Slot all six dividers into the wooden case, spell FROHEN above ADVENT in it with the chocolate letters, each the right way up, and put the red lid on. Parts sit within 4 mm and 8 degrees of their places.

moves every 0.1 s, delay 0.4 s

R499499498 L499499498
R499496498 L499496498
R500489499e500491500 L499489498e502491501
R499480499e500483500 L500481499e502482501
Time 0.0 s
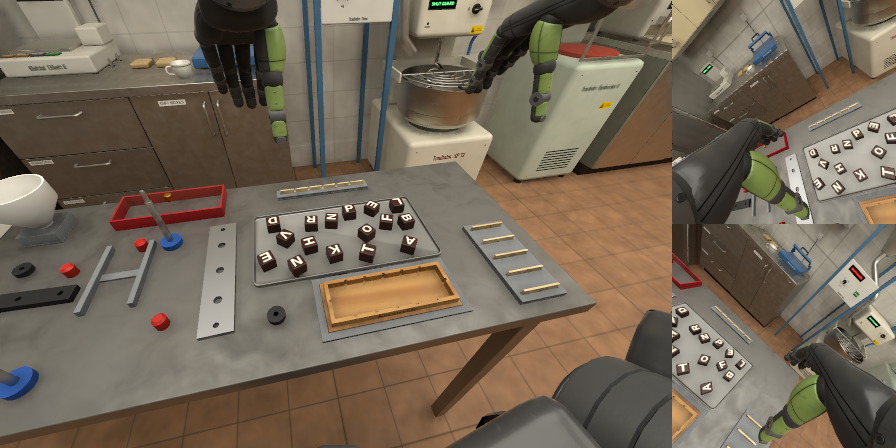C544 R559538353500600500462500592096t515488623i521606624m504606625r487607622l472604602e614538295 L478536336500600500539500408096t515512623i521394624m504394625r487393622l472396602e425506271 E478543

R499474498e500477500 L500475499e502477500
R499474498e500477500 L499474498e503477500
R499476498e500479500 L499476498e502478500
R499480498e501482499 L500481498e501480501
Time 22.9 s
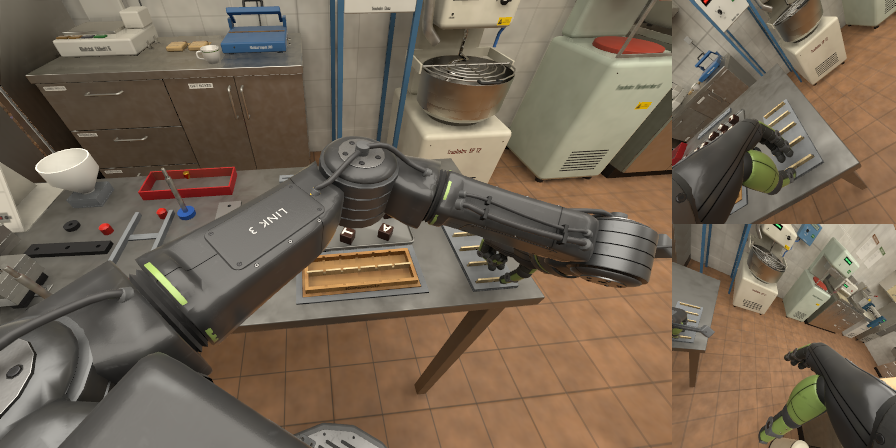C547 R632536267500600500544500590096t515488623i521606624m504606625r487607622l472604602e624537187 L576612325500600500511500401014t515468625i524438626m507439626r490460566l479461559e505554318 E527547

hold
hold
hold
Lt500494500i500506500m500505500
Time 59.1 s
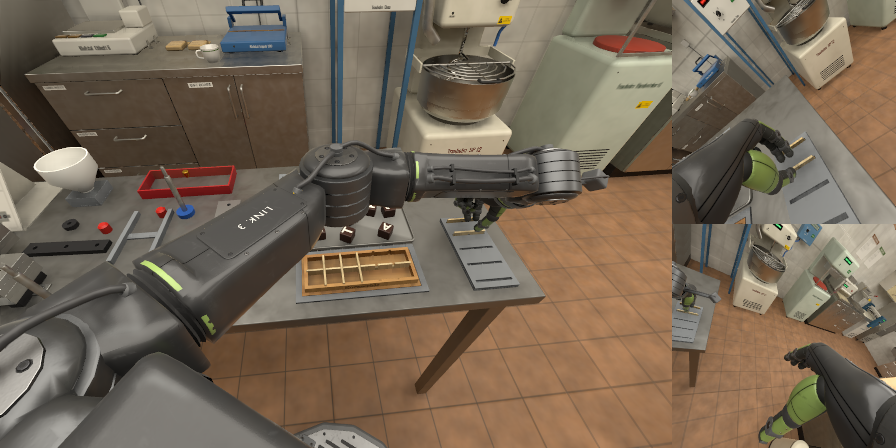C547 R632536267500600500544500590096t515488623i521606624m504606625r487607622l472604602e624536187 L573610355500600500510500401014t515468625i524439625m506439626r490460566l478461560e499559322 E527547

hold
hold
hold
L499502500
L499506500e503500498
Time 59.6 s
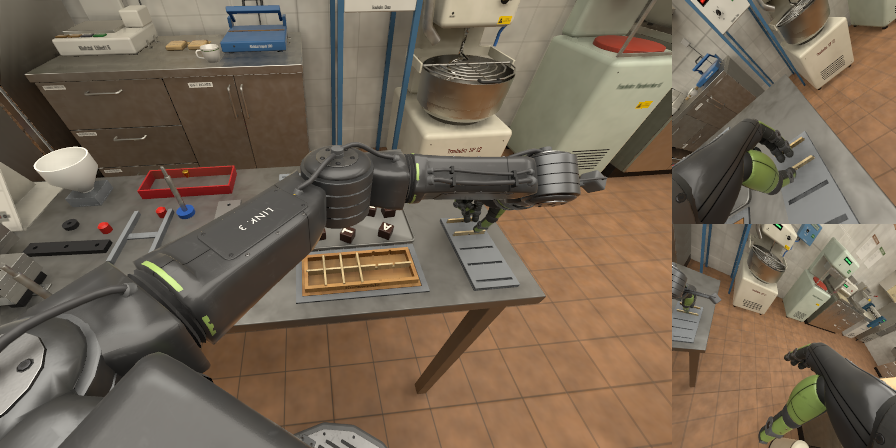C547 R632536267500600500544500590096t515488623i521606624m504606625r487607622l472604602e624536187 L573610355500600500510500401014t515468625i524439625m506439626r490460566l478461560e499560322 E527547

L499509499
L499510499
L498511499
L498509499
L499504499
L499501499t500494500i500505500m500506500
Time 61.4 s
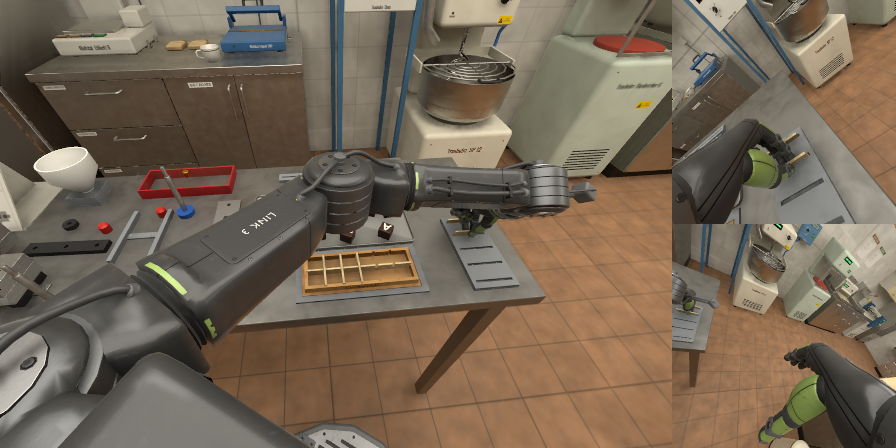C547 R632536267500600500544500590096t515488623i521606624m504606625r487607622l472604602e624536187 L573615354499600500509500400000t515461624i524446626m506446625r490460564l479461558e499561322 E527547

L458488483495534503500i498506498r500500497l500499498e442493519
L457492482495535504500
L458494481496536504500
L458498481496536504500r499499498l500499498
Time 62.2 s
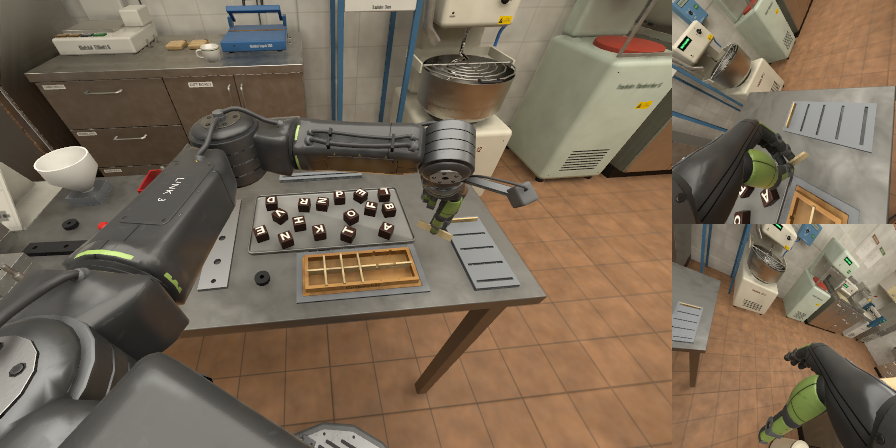C547 R632535266500600500544500590096t515488623i521606624m504606625r487607622l472604602e624536187 L546602343490599494436489424000t514461624i524446625m506447625r491460558l479460553e459555337 E527547

L474514488499521503500
L483515492499514502500
L491510496500508501500
L496506498500503501500
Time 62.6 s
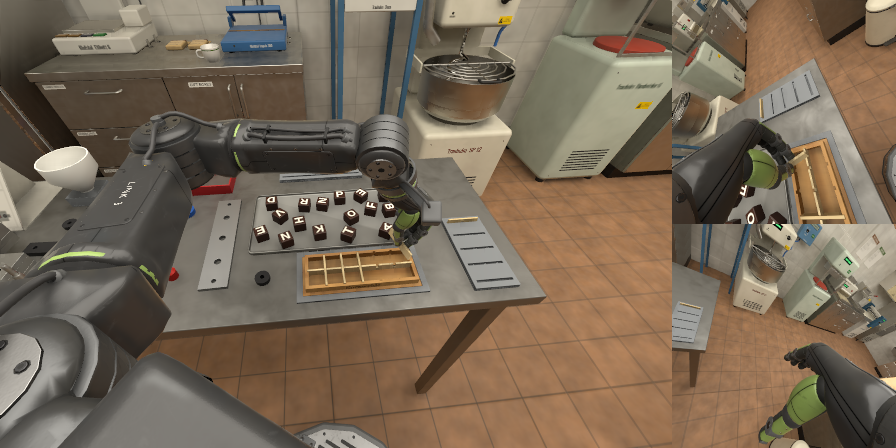C547 R632536266500600500544500590096t515488623i521606624m504606625r487607622l472604602e625537187 L529604335480598499408481466000t514461624i524446625m506447625r490459556l478459551e440557337 E527547

L498503500
hold
hold
hold
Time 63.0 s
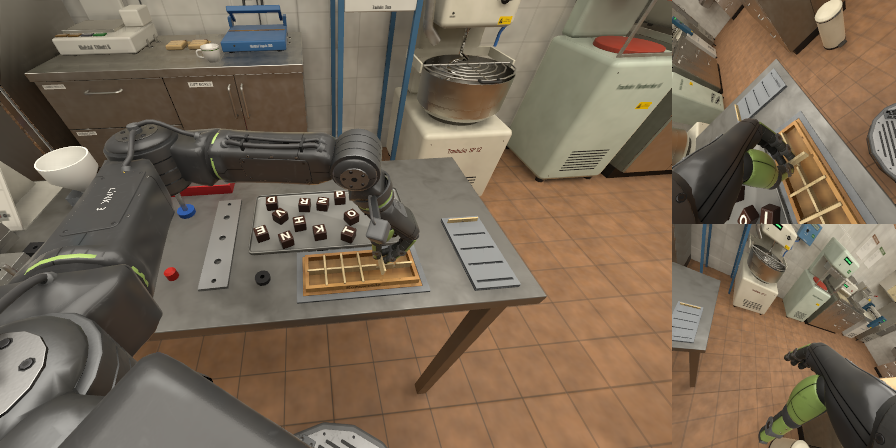C547 R632535266500600500544500590096t515488623i521606624m504606625r487607622l472604602e625536187 L521609331478597503403478489000t514461624i524446625m506447625r490458556l478458551e433559335 E527547

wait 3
L499500499499500501500
L499502498499501502500
L499504499499501501500t500488496m500506498r500499500
L499505500
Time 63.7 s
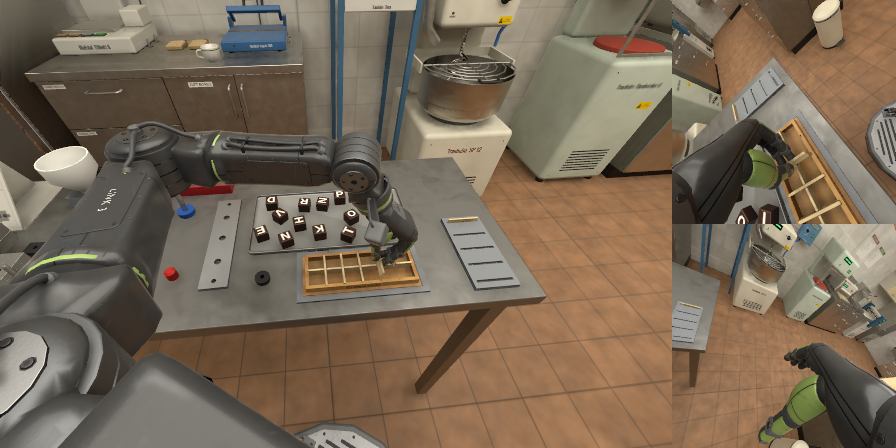C547 R632535266500600500544500590096t515488623i521606624m504606625r487607622l472604602e625536187 L521610332477597503403477489000t514461624i524446625m506447625r490458556l478458551e433559335 E527547

L500503500
L501501499
L501500499501500500500
L500500499
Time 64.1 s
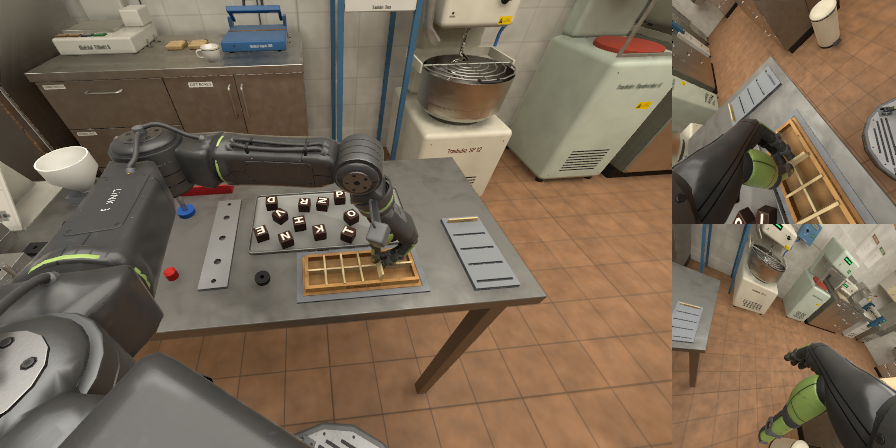C547 R632535266500600500544500590096t515488623i521606624m504606625r487607622l472604602e625536187 L521612331475597502404475490000t514461624i524446625m506446626r490457556l478458551e434560335 E527547

L498500498500500499500
L496500498499500498500
L495500499498500498500
L497500500496500499500
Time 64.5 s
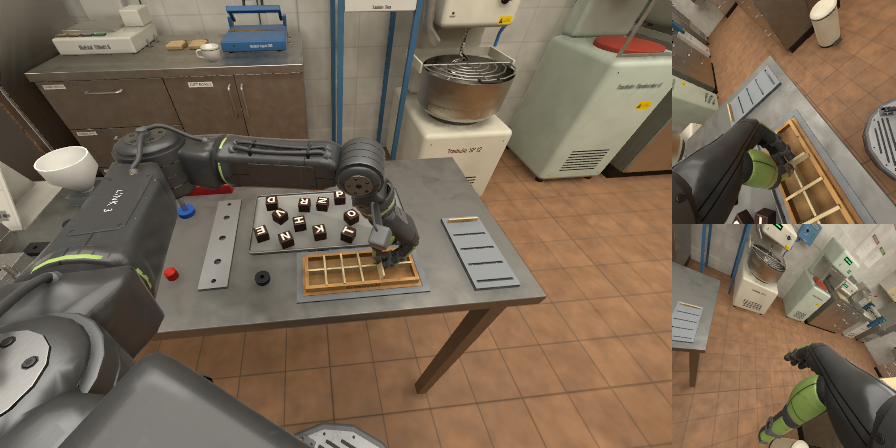C547 R632535266500600500544500590096t515488623i521606624m504606625r487607622l472604602e625536187 L521613331475597503404475490000t514461624i524446625m506446626r490457556l478458551e435561335 E527547

L499500501496500500500
L500500501497500500500
L500500500498500498500
L500500500500500495500
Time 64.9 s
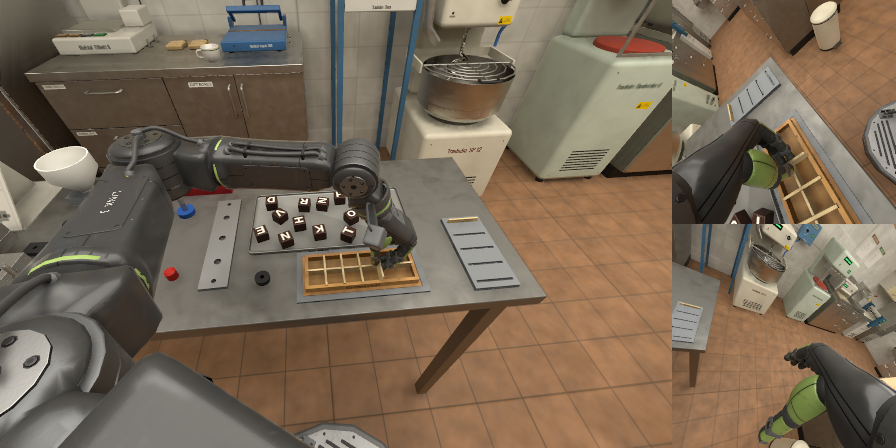C547 R632535266500600500544500590096t515488623i521606624m504606625r487607622l472604602e625536187 L521613331477597501403477490000t514461624i524446625m506446626r490457556l478458551e433561335 E527547

L496500500501500489500
L493500499502500485500
L494499499501500489500
Lt501489496m500507496
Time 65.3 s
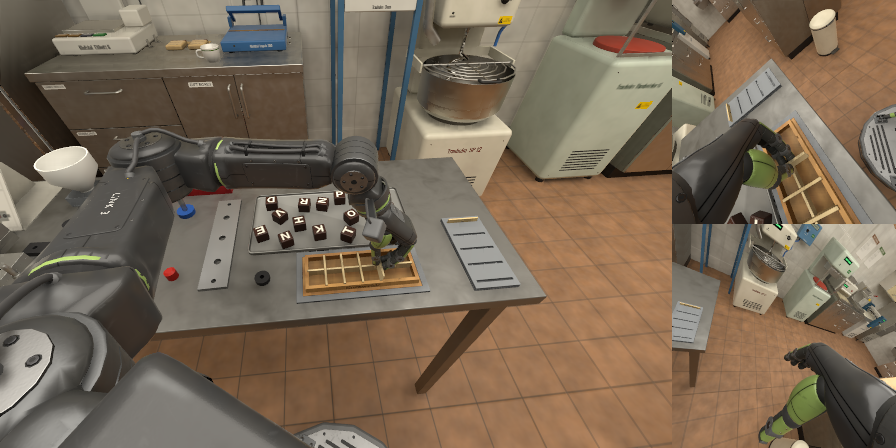C547 R632535266500600500544500590096t515488623i521606624m504606625r487607622l472604602e625536187 L521613331479598497403479491000t514461624i524446625m506447626r490457556l478458551e433562335 E527547

hold
L500500500
hold
hold
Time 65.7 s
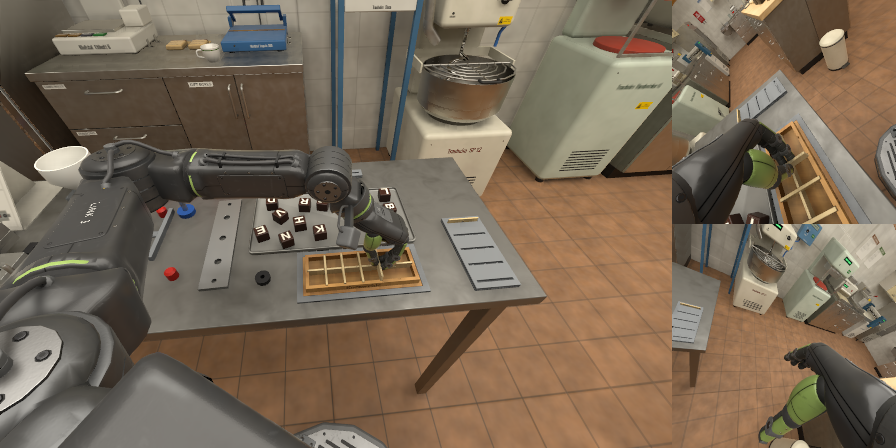C547 R632535266500600500544500590096t515488623i521606624m504606625r487607622l472604602e625536187 L520613331495600498401495491000t514461624i524446625m506446626r490457556l478458551e424565331 E527547

hold
hold
hold
hold
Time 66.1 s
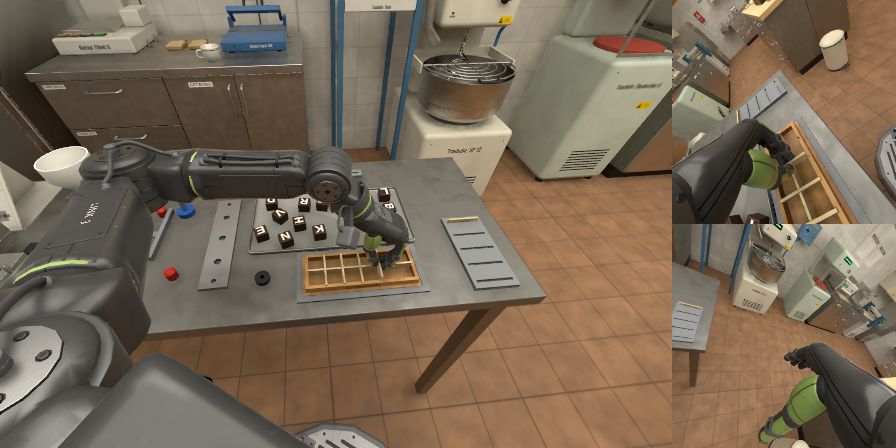C547 R632535267500600500544500590096t515488623i521606624m504606625r487607622l472604602e625536187 L520614331495600498401495491000t514461624i523447625m507447625r490457556l478458551e423565331 E527547

Lt501491498i499504499m499505498
Lt500497499i500501499m500502499
Lt500501500i500499500m500499500
Lt500503500i500497500m500497500
Lt500505500i500495500m500495500
Lt501506500i500494500m500491500r500501502l500502504
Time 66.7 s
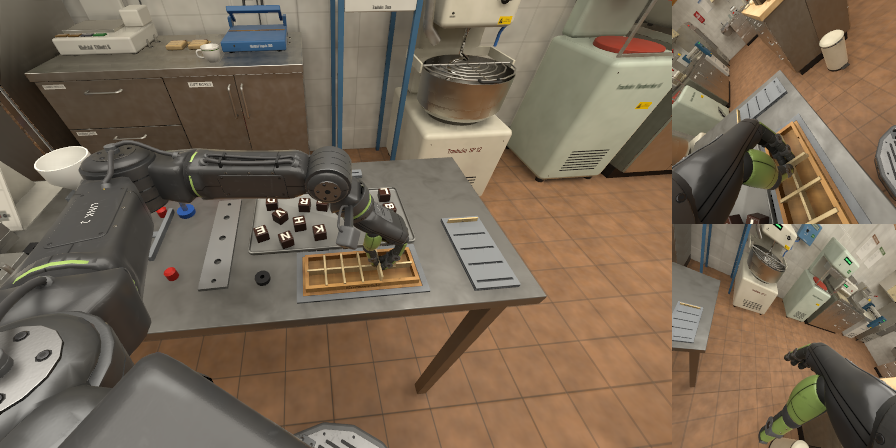C547 R632535267500600500544500590096t515488623i521606624m504606625r487607622l472604602e625536187 L520614331495600498401494491000t514461625i523447625m507447625r490457556l478458551e423565331 E527547

Lt501504500m500494500r500502506l500501503
Lr500501504l501502506
Lt500499500l501500503
Lm500501500r500500502l500500503
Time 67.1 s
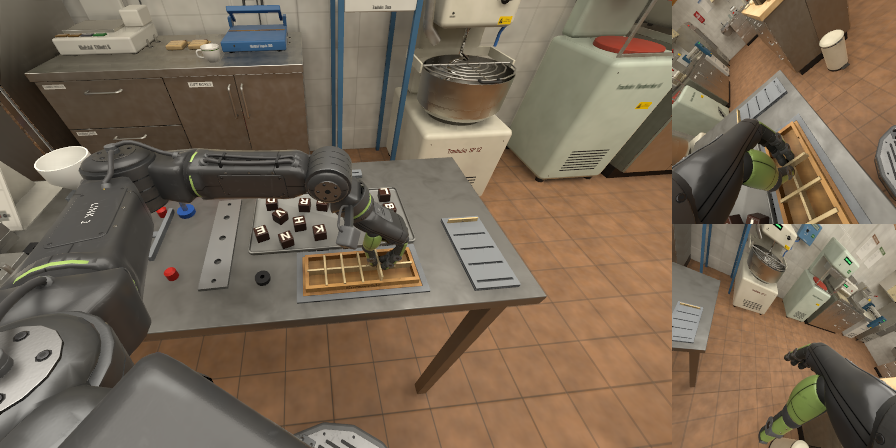C547 R632535267500600500544500590096t515488623i521606624m504606625r487607622l472604602e625536187 L520614331495600498401494491006t514465625i523444625m507444625r490457556l478458551e423565331 E527547

L499498500l500500502
L499496500r500500502
L499493500r500500502l500500501
L500487500500498500500r500500502l500500501
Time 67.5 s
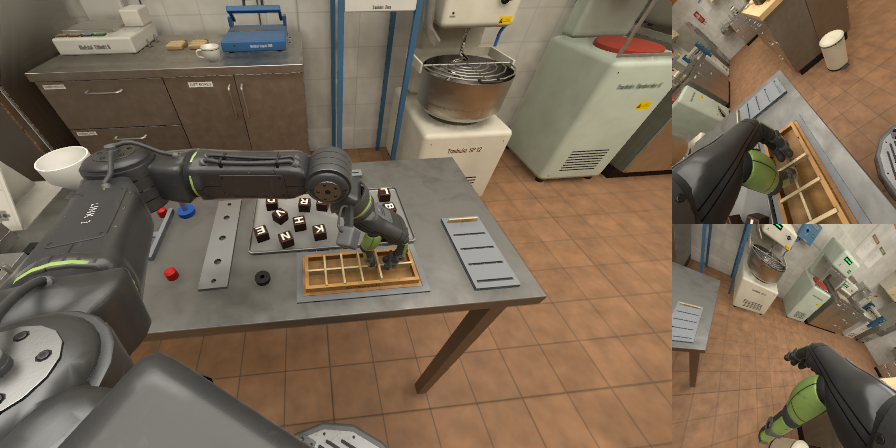C547 R632535267500600500544500590096t515488623i521606624m504606625r487607622l472604602e625536187 L520614331495600498401494491015t515468625i524439625m507438625r490459561l479460556e423565331 E527547

L503482502500496500500r500500502
L511481507501490500500
L519482513501482500500r500501501l501501501e520490508
L529484518500474499500e531491510
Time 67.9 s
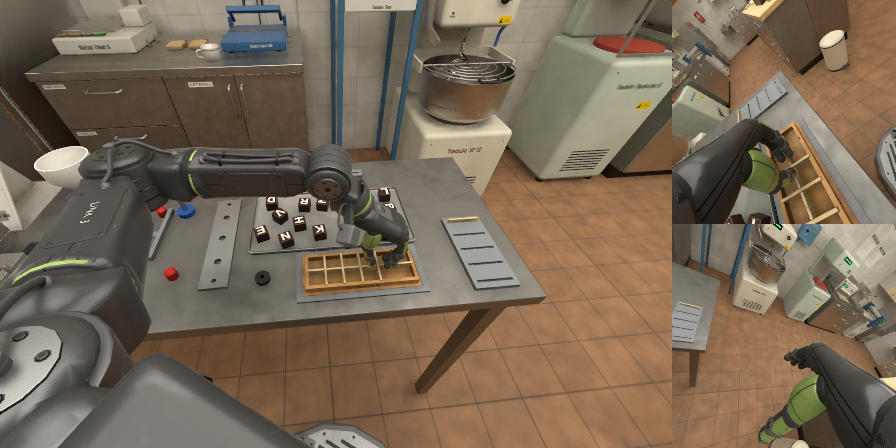C547 R632535266500600500544500590096t515488623i521606624m504606625r487607622l472604602e625536187 L520612331495600498401495491013t515467625i524439625m507439625r490459563l478460558e423564331 E527547

L536487522500469499500r500501501e540491511
L539492524501466499500
L540493525502464499500
L541496526502463499500
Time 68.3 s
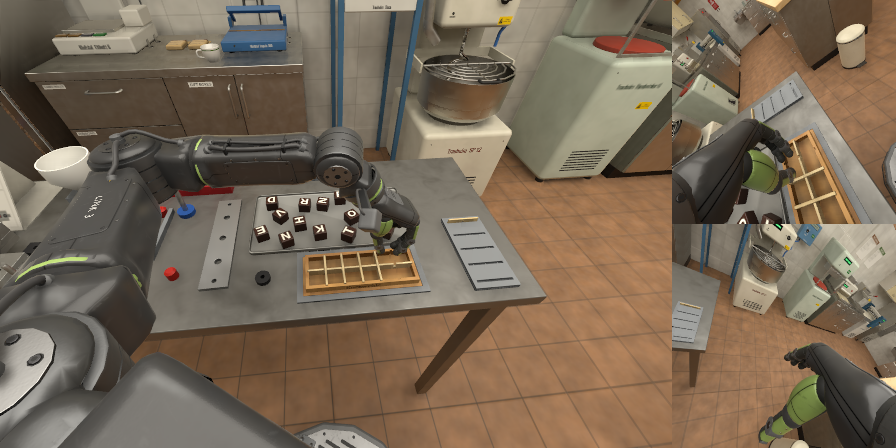C547 R632536267500600500544500590096t515488623i521606624m504606625r487607622l472604602e625537187 L525605335495600498403495476013t515467625i524439625m507439625r490459565l478461559e429561334 E527547

L541499526502463499500
L541503526502463499500
L540505525502464499500
L536509523502467500500e565500478
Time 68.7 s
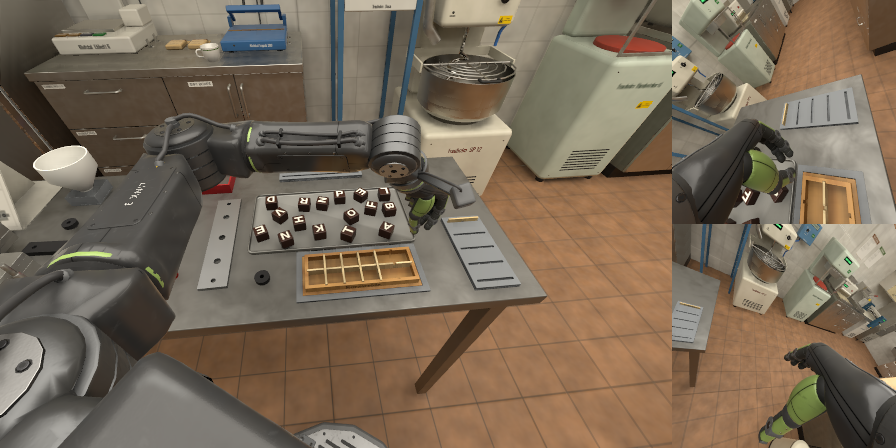C547 R632535266500600500544500590096t515488623i521606624m504606625r487607622l472604602e625536187 L542600345497600497427496432013t515467625i524439625m507439625r490460566l479461560e449558337 E527547

L532511520502471500500e560500473
L524514515501478500500e550504473
L515516510501485500500e537505477
L507512506501491500500e523504484
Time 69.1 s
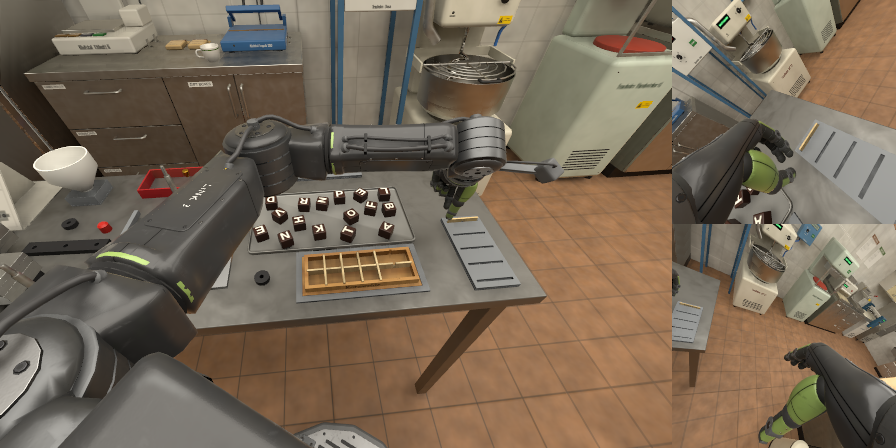C547 R632535266500600500544500590096t515488623i521606624m504606625r487607622l472604602e624536187 L560601357500600498473498404013t515467625i524439625m507439625r490460566l479461560e476557334 E527547

L501507502
L499503500
hold
hold
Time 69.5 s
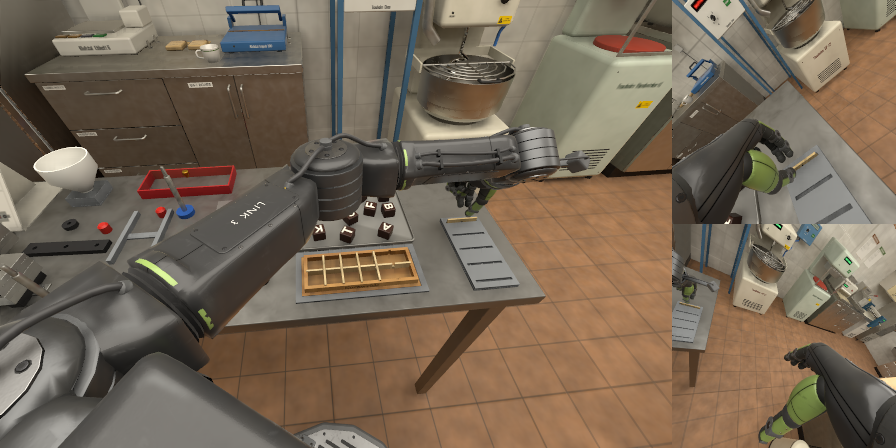C547 R632536266500600500544500590096t515488623i521606624m504606625r487607622l472604602e624536187 L571608364500600499508499400013t515467625i524439625m507439625r490460566l479461560e497559323 E527547

hold
hold
hold
hold
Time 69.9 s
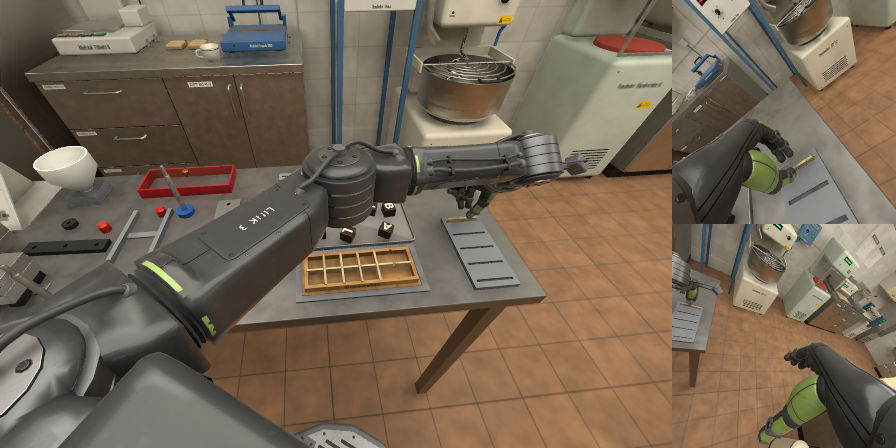C547 R632535267500600500544500590096t515488623i521606624m504606625r487607622l472604602e624536187 L573609365500600500511500401013t515467625i524439625m507439625r490460566l479461560e500559321 E527547

hold
L498502499
L498506499
L499509500
L499511500500500501500
L499510499
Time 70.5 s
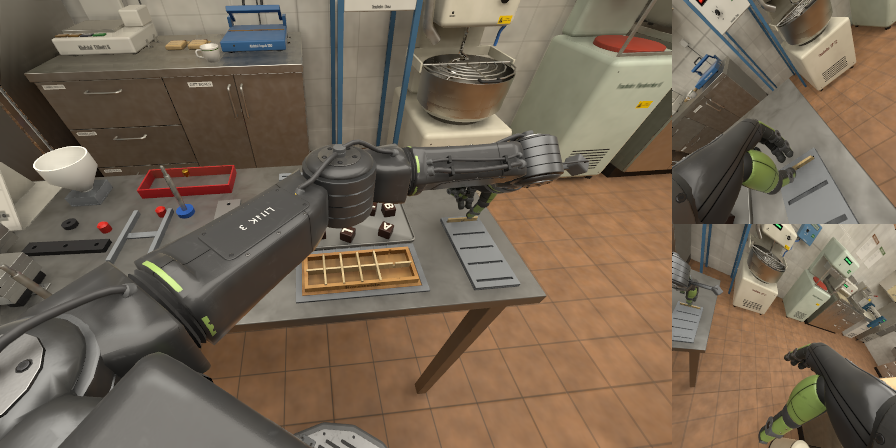C547 R632535266500600500544500590096t515488623i521606624m504606625r487607622l472604602e624536187 L573609365500600500510500401013t515467625i524439625m507439625r490460566l479461560e500559321 E527547

L499508499
L498504500
L498501499t500494500i500505500m500505500
L498501499
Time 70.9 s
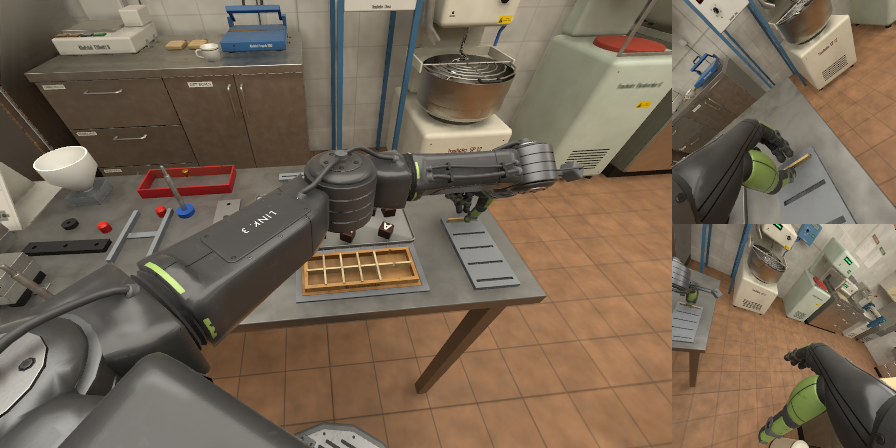C547 R632535266500600500544500590096t515488623i521606624m504606625r487607622l472604602e624536187 L573614365499600500510500401013t515467625i524439625m507439625r490460566l479461560e500561321 E527547

Lt500493500i500505500m500505500
Lt501493499i500506500m500505500
Lt501493499i500505500m500505500
L498499500t501494498i500501499m499501499
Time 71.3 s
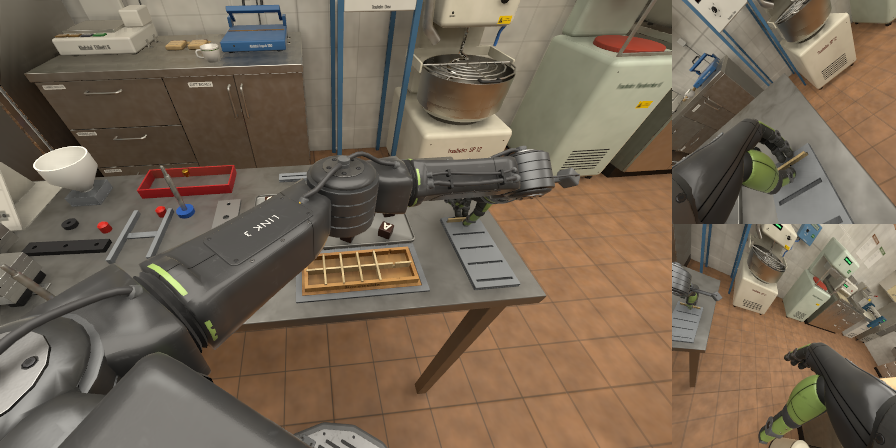C547 R632535266500600500544500590096t515488623i521606624m504606625r487607622l472604602e624536188 L573616364499600500510500401012t515467625i524440626m507440625r490460566l479461560e501563320 E527547

L497495500t501490497i499502498m499502498r500500498l500500498
L496488499500502500500t501486495i498504497m499504497r500500497
L494480496500504500500i498506498m499506497r500500497l501500497
L488477491499511500500i499507498m500507497r500500497
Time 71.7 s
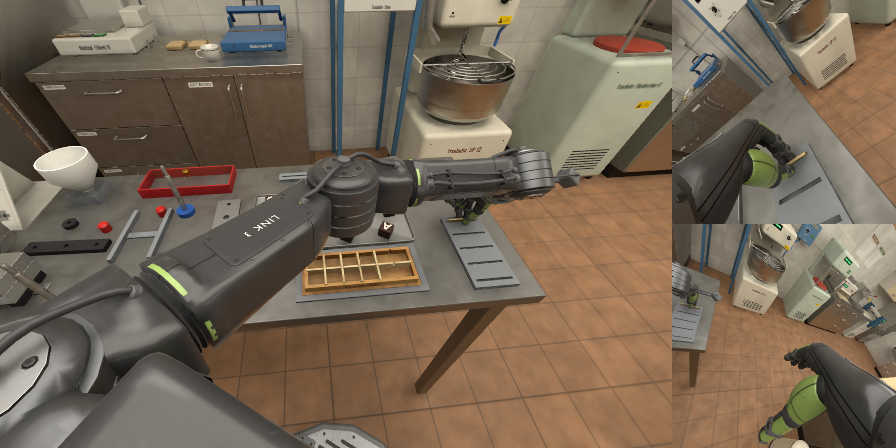C547 R632535267500600500544500590096t515488623i521606624m504606625r487607622l472604602e624536188 L573616365499600500510500401002t515462625i524446626m507446626r490460566l479461560e501563321 E527547

L480478487497519500500r500500497l501499497
L473481482496526501500r500500497
L468484478496531502500e448492523
L465488476495535503500r500500497l500500498
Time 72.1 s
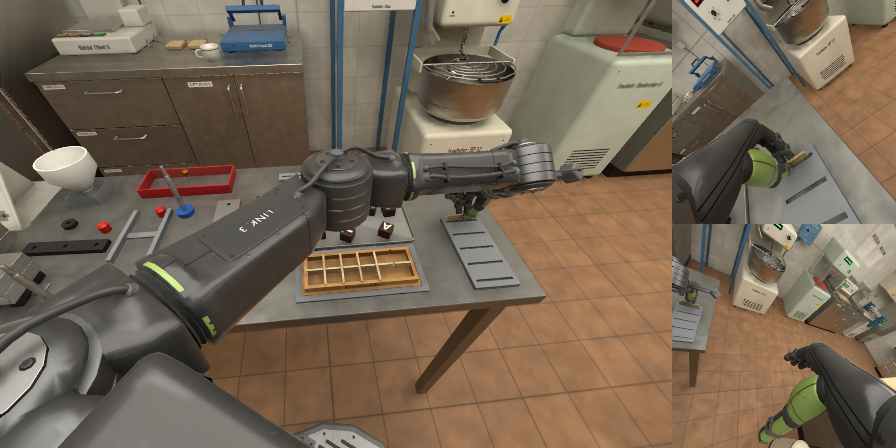C547 R632535266500600500544500590096t515488623i521606624m504606625r487607622l472604602e624536187 L572611364499600500507500400000t514459624i523445625m506445625r490460563l479461558e498561322 E527547

L465492474495536503500
L465494474496536504500
L465498474496536505500r499499498l500499498
L465500474496536505500e461500502
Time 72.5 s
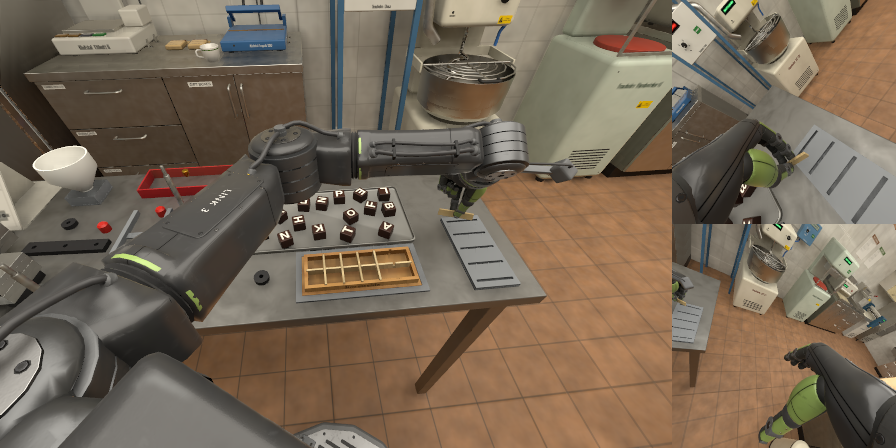C547 R632534267500600500544500590096t515488623i521606624m504606625r487607622l472604602e624536188 L561603356496600496471495404000t514460624i524446626m507445626r491460560l479460555e479557333 E527547

L466504474497535505500
L469507476498533504500r500498499l500499499
L472513479499529504500
L479513485499521503500
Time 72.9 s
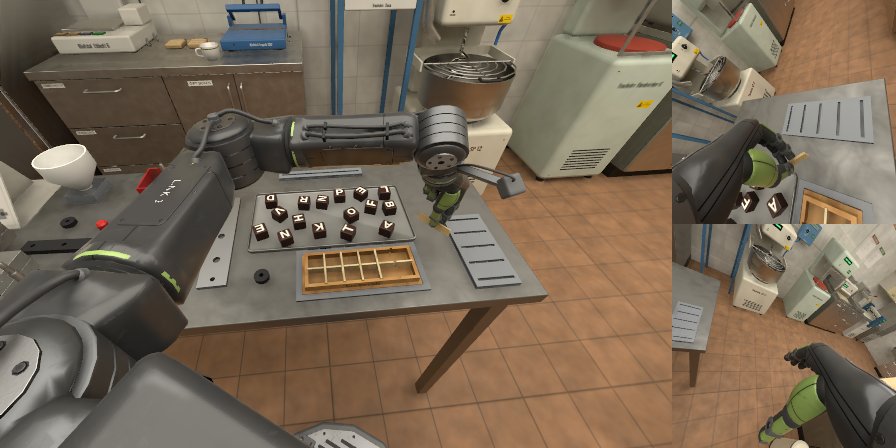C547 R632534266500600500544500590096t515488623i521606624m504606625r487607622l472604602e624535188 L546600345487599495427487433000t514460624i524446626m507445626r490460558l479460553e458557337 E527547

L485514489499514503500
L492511494500508502500
L496506498
hold
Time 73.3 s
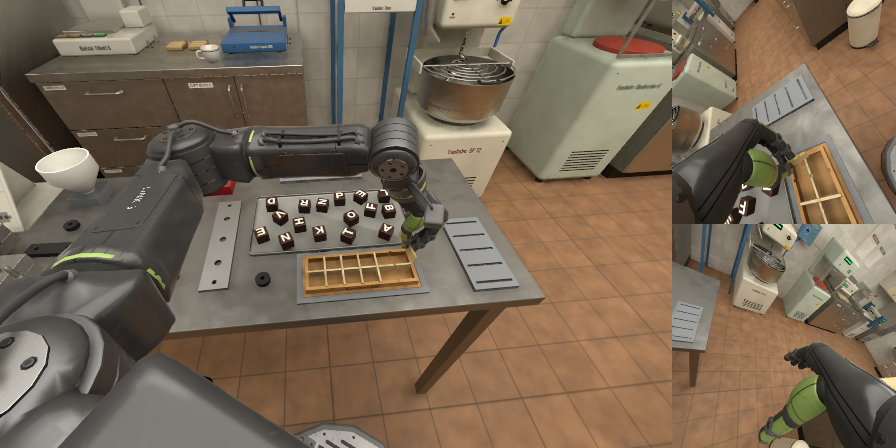C547 R632537266500600500544500590096t515488623i521606624m504606625r487607622l472604602e625537187 L533606335479598501405480475000t514460624i524446626m507445626r490458556l478459551e445561337 E527547

hold
hold
hold
hold
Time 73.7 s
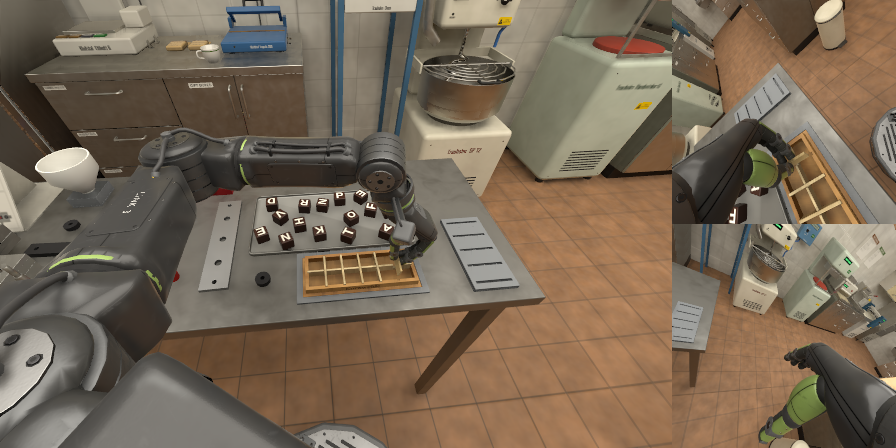C547 R632536266500600500544500590096t515488623i521606624m504606625r487607622l472604602e625537187 L529611332477597503403477489000t514460624i524446626m507445626r490458556l478458551e442563336 E527547

hold
L499501499500499500500
L499503498500498501500t502489496m499507496r500499500
L499505498501498501500
L499504499
L500503499
L501501500
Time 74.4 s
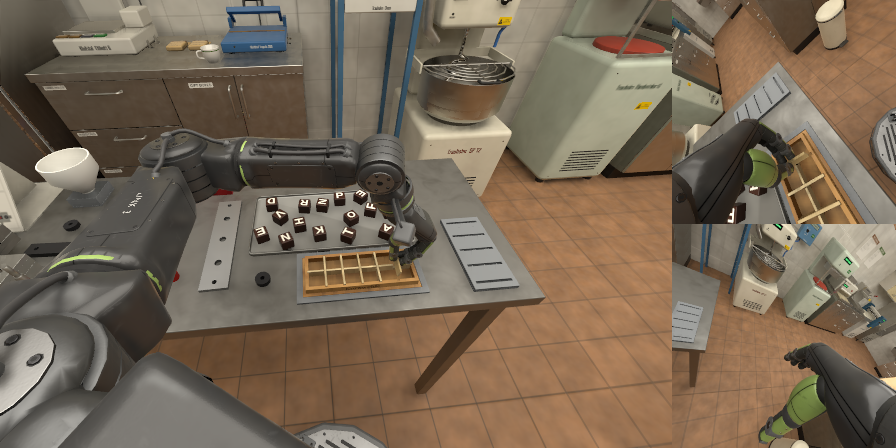C547 R632536266500600500544500590096t515488623i521606624m504606625r487607622l472604602e625537187 L529612332476597503403477488000t514460624i524446625m507445626r490458556l478458551e442563336 E527547

L501500500
L500500499501500500500
L498500498501500499500
L496500498499500498500
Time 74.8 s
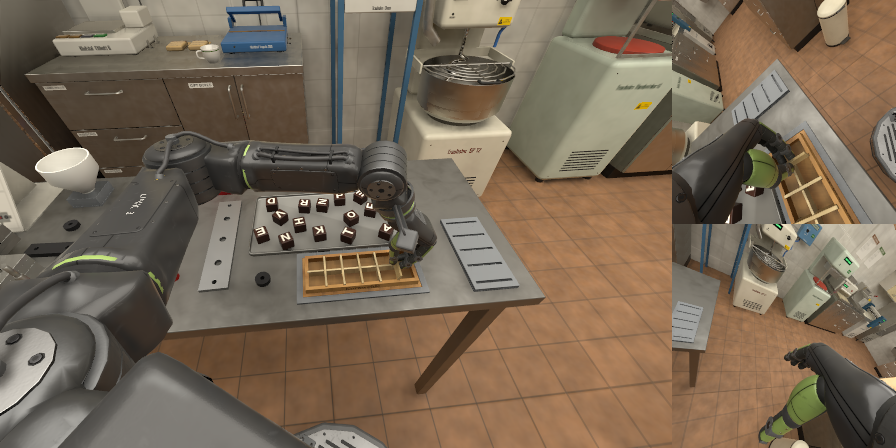C547 R632536266500600500544500590096t515488623i521606624m504606625r487607622l472604602e625537187 L529613332476597503404476486000t515460624i524446625m507446625r490457556l478458551e443564336 E527547

L496500499497500498500
L497500501496500499500
L499500501496500500500
L501500500497500500500
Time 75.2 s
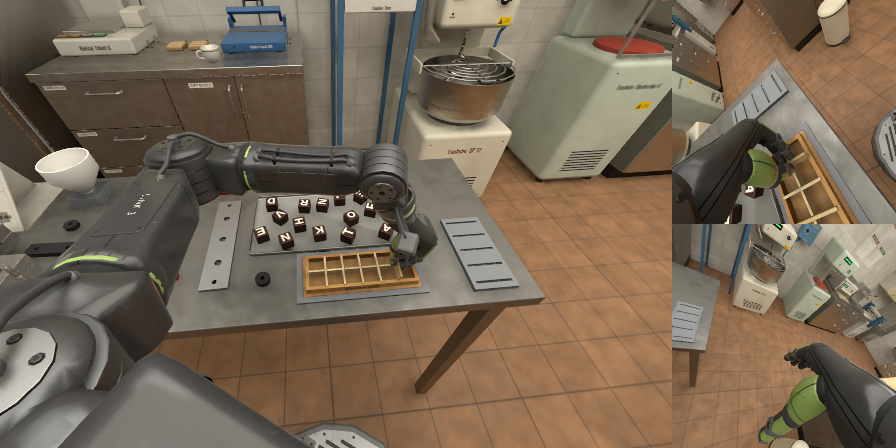C547 R632536266500600500544500590096t515488623i521606624m504606625r487607622l472604602e625537187 L530614332476597504404477486000t515460624i524446625m507446625r490457556l478458551e443564336 E527547

L501500500498500498500
L499500500500500495500
L496500500501500489500
L493499499502500485500
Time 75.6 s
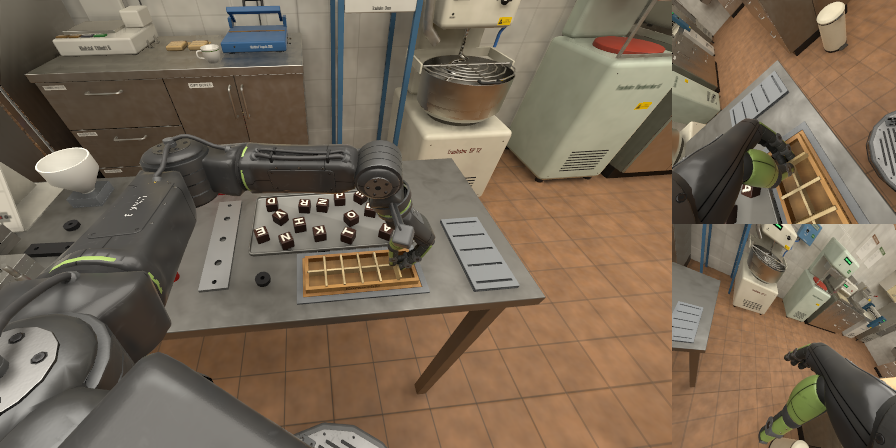C547 R632536266500600500544500590096t515488623i521606624m504606625r487607622l472604602e625537187 L529614332477597499403477487000t515460624i524446625m507446625r490457556l478458551e441565336 E527547

L494499499501500489500
hold
hold
hold
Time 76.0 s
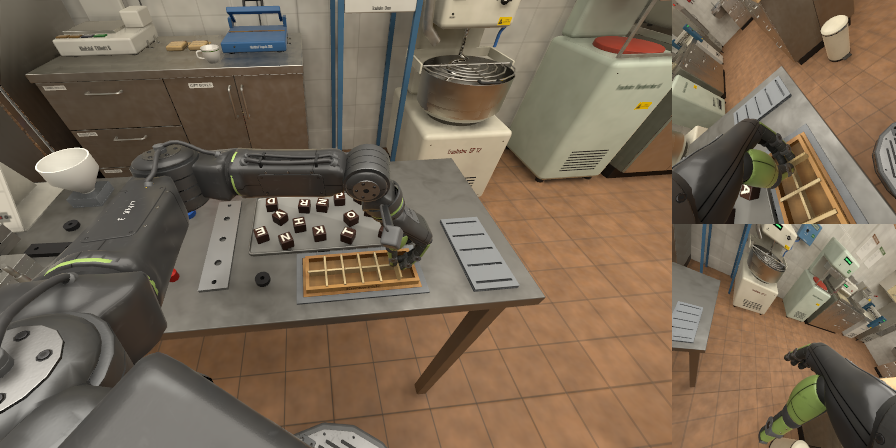C547 R632536266500600500544500590096t515488623i521606624m504606625r487607622l472604602e624537187 L529615332489599499401488487000t515460625i524446625m507446625r490457556l478458551e437567335 E527547

hold
hold
hold
hold
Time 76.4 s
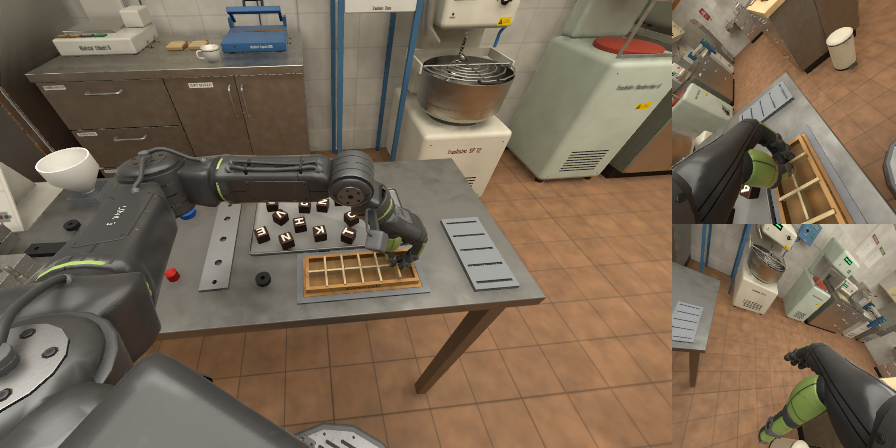C547 R632536267500600500544500590096t515488623i521606624m504606625r487607622l472604602e625537187 L529615332495600499401495487000t515460625i524446625m507446625r490457556l478458551e432569333 E527547

hold
Lt501494499i499503499m499503499
Lt500501500i500501500m500501500
Lt500502500i500498500m500498500
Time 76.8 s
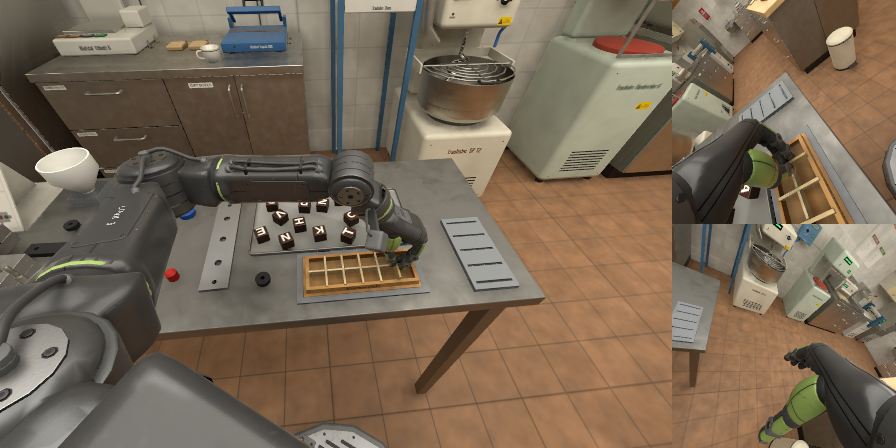C547 R632536266500600500544500590096t515488623i521606624m504606625r487607622l472604602e625537187 L529615332495600499401495487000t515460624i524446625m507446625r490457556l478458551e432569333 E527547

Lt500504500i500496500m501496500
Lt500506500i500493500m500493500r500501502l500501501
Lt500506499m500495500r500500504l501503503
Lm499497500r500501504l500502505
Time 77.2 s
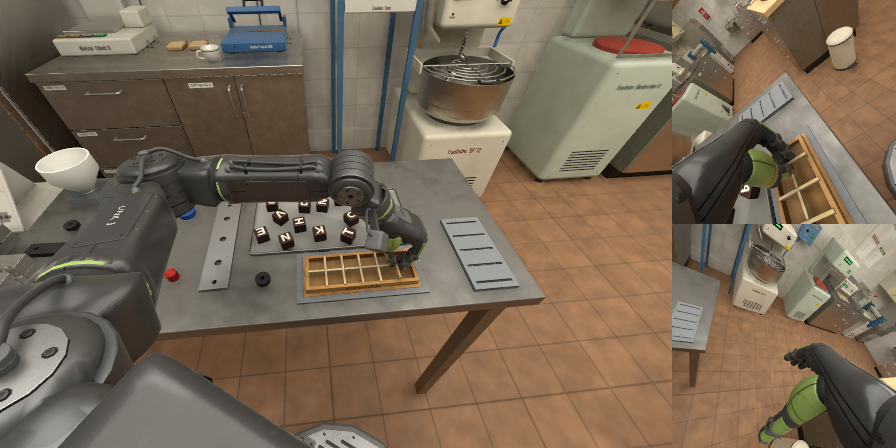C547 R632536266500600500544500590096t515488623i521606624m504606625r487607622l472604602e625537187 L529615332495600499401495487002t515462625i524446626m507445625r490457556l478458551e432569333 E527547

Lt500501500r500503504
Lr500502504l500500502
Lm500499501r500502503l501500502
L499498500t500499500r500500502
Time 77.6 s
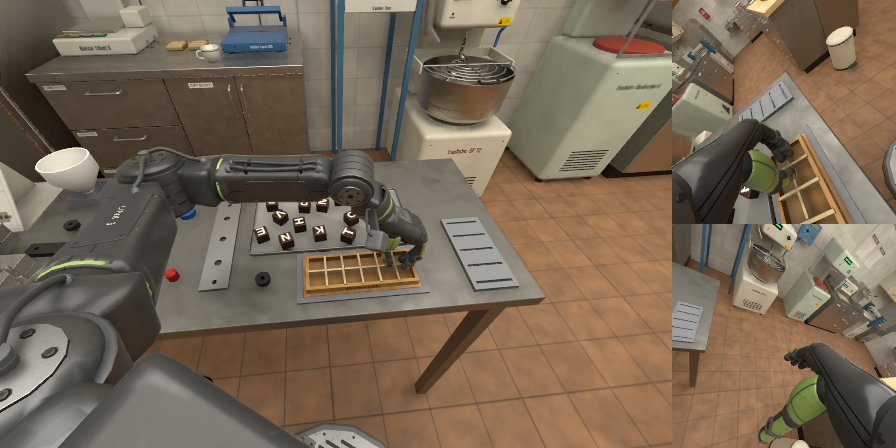C547 R632536266500600500544500590096t515488623i521606624m504606625r487607622l472604602e625537187 L529615332495600499401495487014t515468624i524439626m507439625r490458559l479461553e432569333 E527547

L499496500r500500502l500500502
L499491500l500500502
L498483501500499500500r500500502e500490502
L497478506500494500500t500511500i499489500m500489500l500500501e499485503
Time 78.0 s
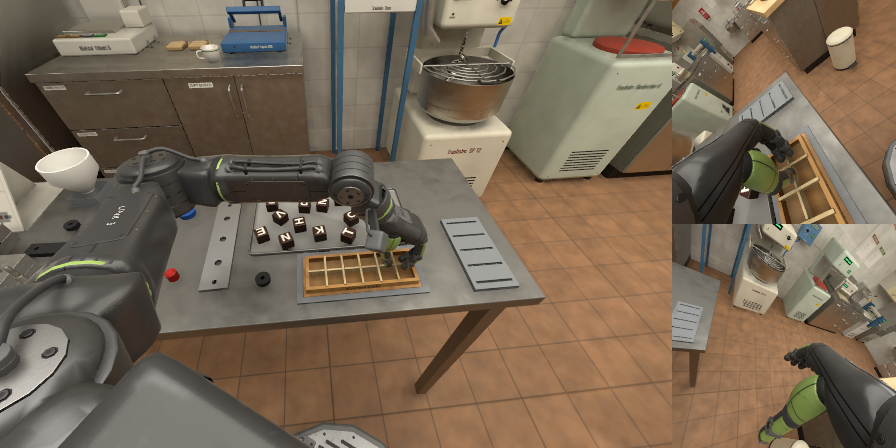C547 R632536266500600500544500590096t515488623i521606624m504606625r487607622l472604602e625537187 L529615332495600499401495487015t515468625i524438626m506439625r490460563l479461557e432569333 E527547

L495477514500488499500e497488501
L493479523501481499500
L492481532501474499500
L491487538500468499500
